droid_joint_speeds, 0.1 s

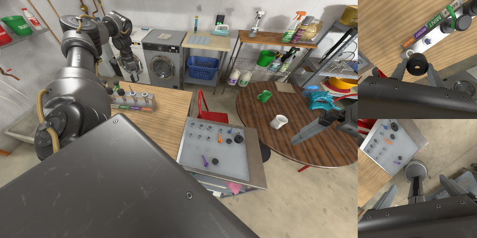R joints 157 15 -125 126 -40 45 -159, 367 -122 1359, 0 0 -100, 0 -100 0, 110. L joints 112 67 -128 49 -82 19 55, 432 734 1131, 0 -1 -100, 27 96 -1, 51. Torso joints 903. Base. Head 42 53. Camera 105 51 1591, 45 40 -80, 66 -75 0

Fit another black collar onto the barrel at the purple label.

[0.00, -0.01, 0.01, -0.01, 0.00, 0.00, 0.01, 0.00, -0.65, -0.49, -0.45, -1.31, 0.17, 1.03, -0.53, 0.59, 0.000, 0.000, 0.000, 0.00, 0.00, 0.00]
